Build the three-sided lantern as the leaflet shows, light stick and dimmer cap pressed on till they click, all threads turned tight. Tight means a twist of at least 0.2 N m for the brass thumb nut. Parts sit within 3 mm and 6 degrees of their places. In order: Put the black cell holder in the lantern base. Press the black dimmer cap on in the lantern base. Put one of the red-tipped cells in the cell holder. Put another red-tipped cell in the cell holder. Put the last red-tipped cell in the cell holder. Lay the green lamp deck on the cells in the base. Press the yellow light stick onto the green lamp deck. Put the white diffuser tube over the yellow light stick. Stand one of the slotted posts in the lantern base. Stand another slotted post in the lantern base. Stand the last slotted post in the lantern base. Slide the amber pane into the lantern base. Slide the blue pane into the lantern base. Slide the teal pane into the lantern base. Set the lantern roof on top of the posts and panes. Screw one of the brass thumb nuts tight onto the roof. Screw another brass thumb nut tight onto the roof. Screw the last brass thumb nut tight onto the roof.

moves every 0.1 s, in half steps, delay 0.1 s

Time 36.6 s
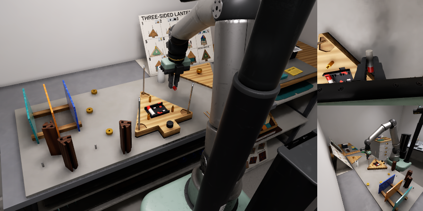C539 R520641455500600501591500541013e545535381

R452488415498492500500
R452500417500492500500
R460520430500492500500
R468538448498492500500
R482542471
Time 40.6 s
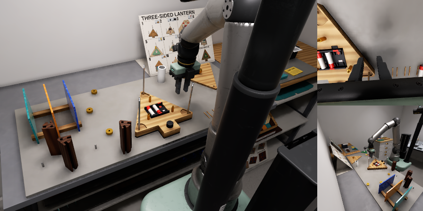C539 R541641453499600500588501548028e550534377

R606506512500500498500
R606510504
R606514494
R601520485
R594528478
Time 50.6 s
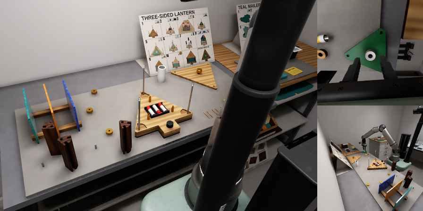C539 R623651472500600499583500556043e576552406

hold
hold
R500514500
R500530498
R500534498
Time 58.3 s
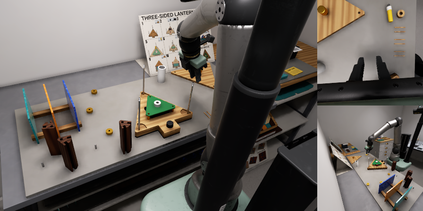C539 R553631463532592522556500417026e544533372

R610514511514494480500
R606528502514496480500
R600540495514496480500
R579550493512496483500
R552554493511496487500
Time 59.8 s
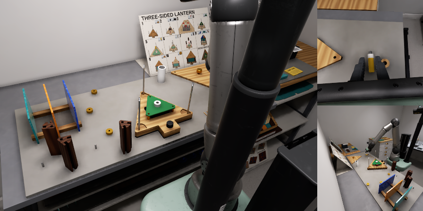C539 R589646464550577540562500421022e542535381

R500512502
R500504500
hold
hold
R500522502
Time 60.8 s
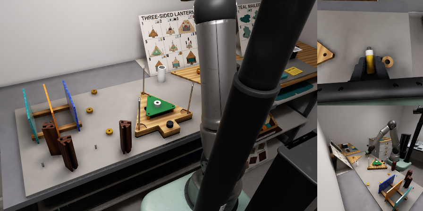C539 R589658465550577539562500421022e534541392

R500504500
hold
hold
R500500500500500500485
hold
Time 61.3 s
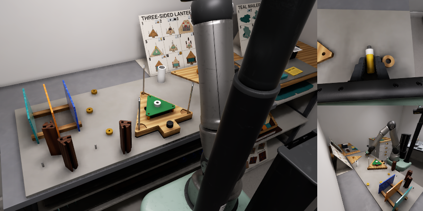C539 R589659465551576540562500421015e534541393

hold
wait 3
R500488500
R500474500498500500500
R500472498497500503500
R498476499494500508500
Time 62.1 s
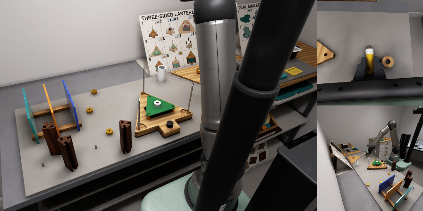C539 R589655465550577539562500421014e537539389

R493474498490500511500
R488470493489500515500
R479466491488500517500
R470464487485500520500
R454460483479500524500
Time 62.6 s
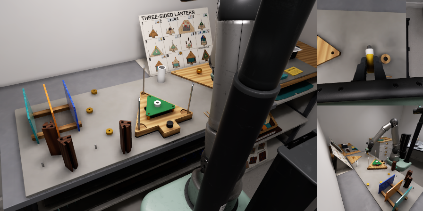C539 R584646462538587530561500421014e549534379

R441458478476500529500
R420460471472500536500
R404462464468498543500
R395464460466498544500
R393468459466500544500
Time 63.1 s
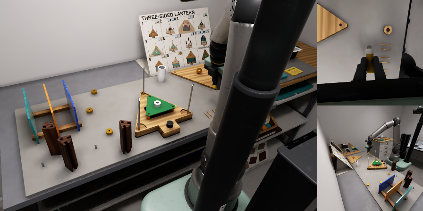C539 R561634454505600505562500421014e551532372

R391474459464500544500
R390476458464500544500
R390478458464500544500
R390480458466500544500
R391486459465500542500
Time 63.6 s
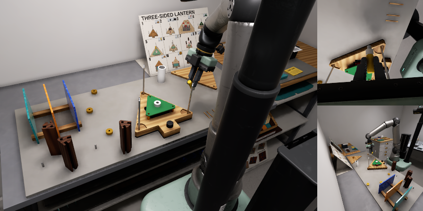C539 R531627442465590473562501422014e550534377

R395492459465500542500
R404506462465500542500
R420522469470500536500
R452534481479500524500
R483538492488500511500
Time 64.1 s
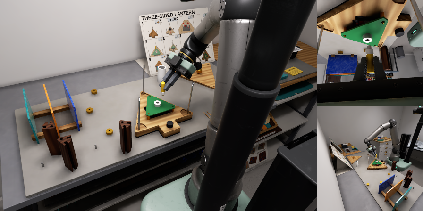C539 R509629434440565453563501422015e548538390

R499526496
hold
hold
hold
hold
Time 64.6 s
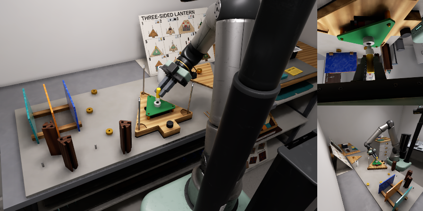C539 R508633433438561451563500422015e548540392

R500504500
R498506500
R498508500
R500510500
R500510500
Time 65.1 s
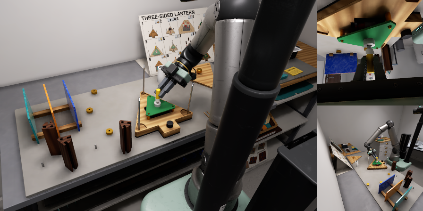C539 R508635434438561451563500422015e548540394

R500512500
R500514500
R500516500
R500518500
R500518500
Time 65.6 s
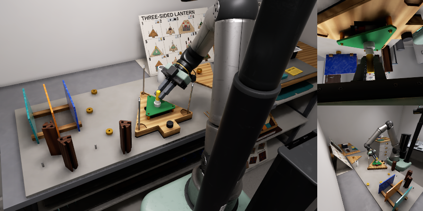C539 R508637434438561450563500422015e548541395

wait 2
R500510500
R500506500
R500502500
R500500500
hold
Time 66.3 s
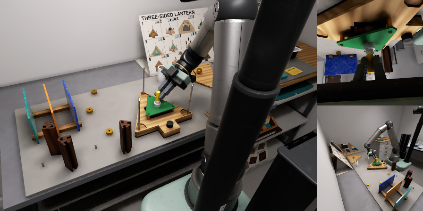C539 R508637433438561451563500422015e548541395

hold
R500500500500500500514
hold
hold
hold
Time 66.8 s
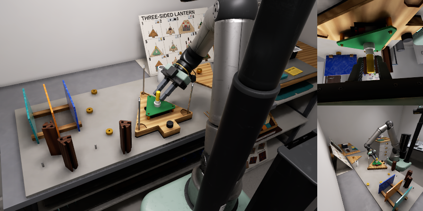C539 R508637433438561451563500422029e548541395

R500488500
R500470500
R502452508505500495500
R502438526511498487500
R504442555517496479500
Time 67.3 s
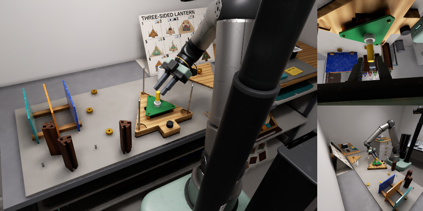C539 R508625438443568454563500423029e548538388

R507466585522496474500
R507488603524494471500
R507500610525494469500
R508510612526496471526
R508514612528496470500
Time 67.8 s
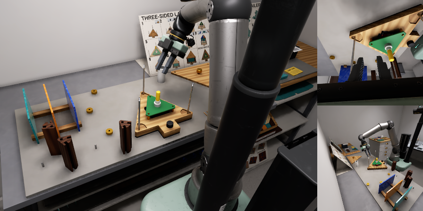C539 R510623467467590470567500426052e543542397

R508518612528494470500
R507522610528494472500
R510530607528496472500
R508540597528494472500
R507546577523496478500
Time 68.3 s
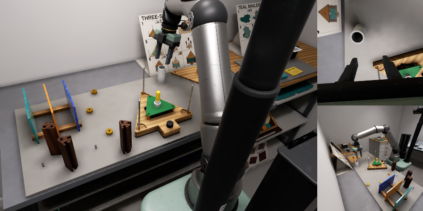C539 R512629493492599491571500429055e534553411

R505544544516498483500
R503532520512498489500
R501516506
hold
hold
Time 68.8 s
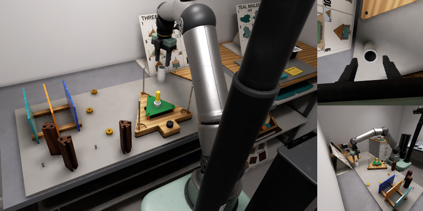C539 R513636499500600500571500430055e530556413

hold
R500522500
R500542500
R500546500
R500538500
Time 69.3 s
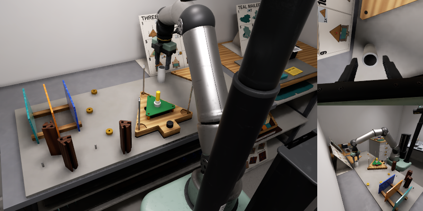C539 R513644499500600500571500430055e530557414

R500526500
R500512500
hold
R500502500
R500502500500500500478
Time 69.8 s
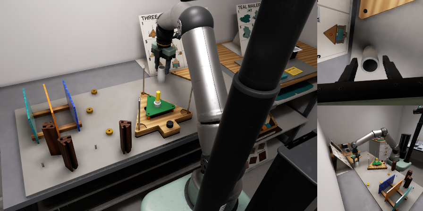C539 R513646499500600500571500430055e530558415

hold
hold
hold
hold
hold
hold
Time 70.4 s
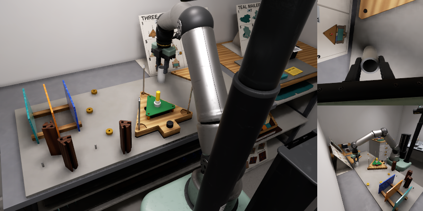C539 R513646499500600500571500430036e530558415

hold
R500500500500500500495
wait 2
R501480496
R499460488
R498442468500498500500
R495436446
R495436429500498500500
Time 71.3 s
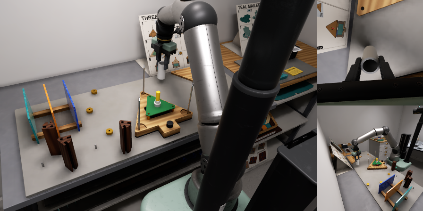C539 R512633490500600500572500431036e531551407

R494442421
R494446417500498500500
R493450413
R494452411498498500500
R494454411
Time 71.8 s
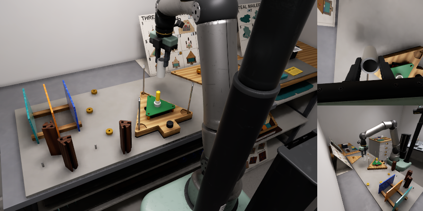C539 R511620469500600501573501432036e536537385

R494458409498498499500
R491460407
R491464407500498500500
R493474407
R493502415498498500500
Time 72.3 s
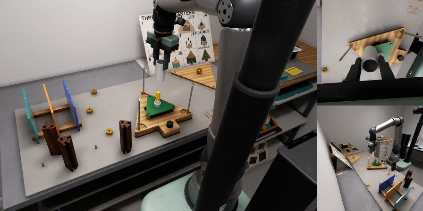C539 R509610441500600501575501433036e545531362

R493532432
R495558462
R499572486
R500562500
R500542502
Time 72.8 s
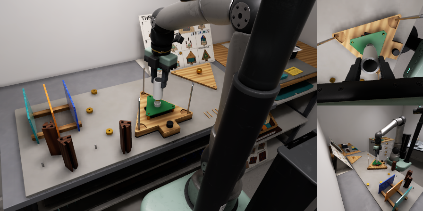C539 R508626434500600500575500434036e546531360

R500520500
hold
hold
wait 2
R502502501
R502506501
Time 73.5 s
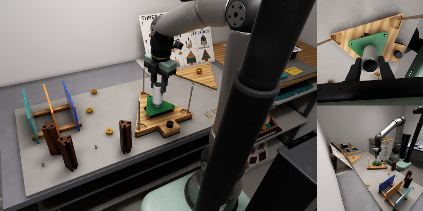C539 R508628434500600500575500434036e546531361

R500508500
R500510500
R500510500
R500510500
R500508500
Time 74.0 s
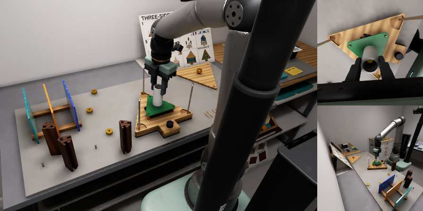C539 R508630434500600500575500434036e545531362

R500508500
R500510500
R500508500
R500504500
hold
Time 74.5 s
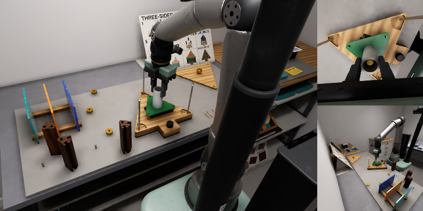C539 R508632434500600500575500434036e545531363

hold
R500502500500500498512
hold
R500502500500500500500
R500500500
R500488500
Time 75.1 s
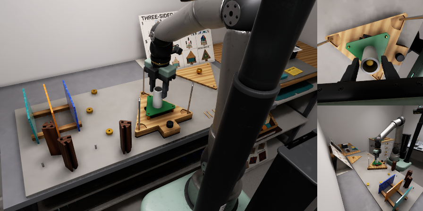C539 R508633434500600500575500434048e545531363

R500468500
R494448491
R485432473500498500500
R471436450500496500500
R457456426500494500500
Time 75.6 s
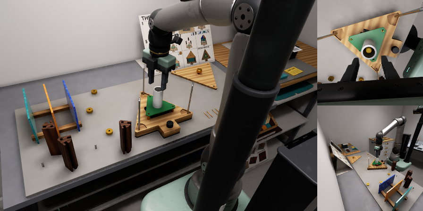C539 R503617426500600500576500435048e549530355

R447474414
R446486408498496500500
R445496406498494500507
R445502406500494500500
R448514410500494500500
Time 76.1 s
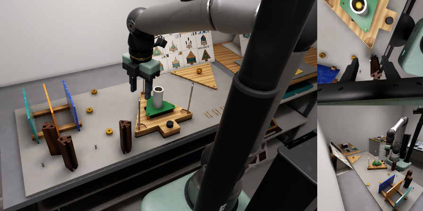C539 R490615403500600500579500439055e555530345

R450526418
R461536436498496500500
R478540462
R492530485
R497514497
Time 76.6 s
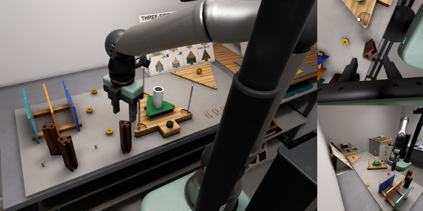C539 R482624388500600500581500441055e553530346

hold
hold
hold
R500512500
R500528500
R500542500
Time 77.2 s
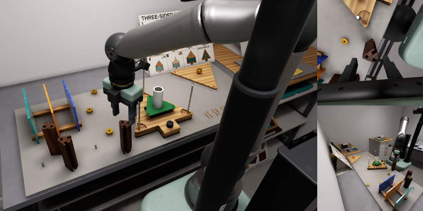C539 R481626388500600500581500441055e552530347

R500548500
R498540500
R500528500
R500516500
R500510500
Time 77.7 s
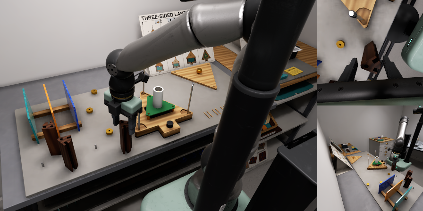C539 R481636388500600500581500441055e548530350

R500504500
hold
R500500500500502500477
R500500500
hold
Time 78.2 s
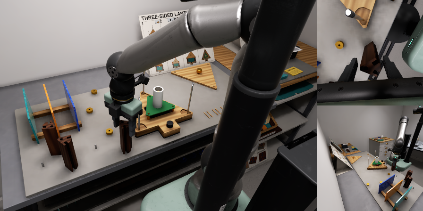C539 R481637388500600500580500440039e548530351

hold
hold
R500500500500500500492
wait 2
R500480500
R497456503
R486440520500504500500
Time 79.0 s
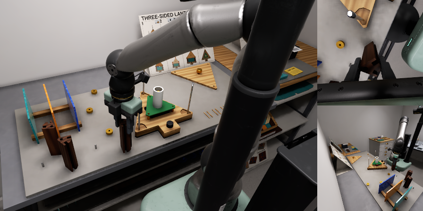C539 R481632388500600500580500440039e550530349

R473432542500510500500
R468432562500514500500
R469434574500514500500
R479438582500514500500
R490442585500514500500
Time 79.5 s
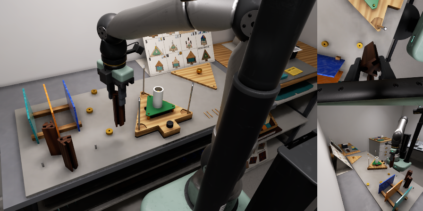C539 R474612408500600499572500430039e545530355

R506442587502514500500
R518444586502514500500
R532446585500514500500
R539448583500514500500
R543452582500514500500
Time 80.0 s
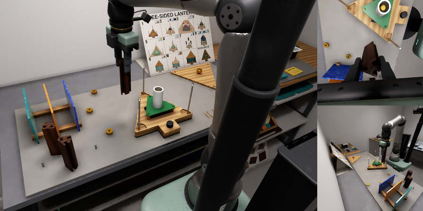C539 R481597431500600499562500421039e541531363

R547452581502514500500
R548456583502514500500
R546462585500514500500
R540480585500514500500
R530498577500512500500
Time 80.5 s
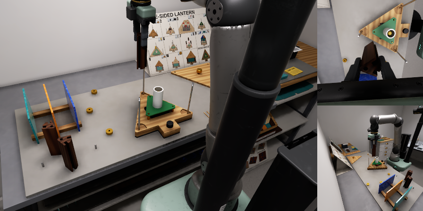C539 R493588454500600500551500414039e538534374

R514516548500508500500
R505530519
R500522502502502500500
hold
hold
